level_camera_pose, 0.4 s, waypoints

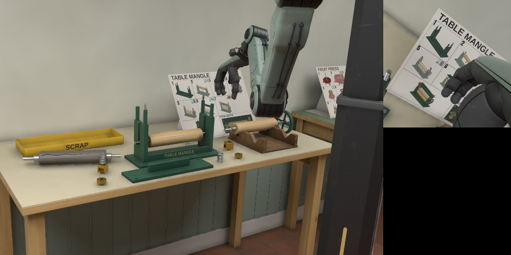R 158 335 1748, 0 100 0, -54 0 84, 63, tips 20 15 149, 31 97 150, 8 98 150, -13 48 79. Base. Camera 558, 1 27 96, 100 -5 0
R539584687500600500446500584063t500500500i500500500m500500500r500500500 B500500500

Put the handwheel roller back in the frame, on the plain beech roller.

R567592709500600500446500584063i500501500
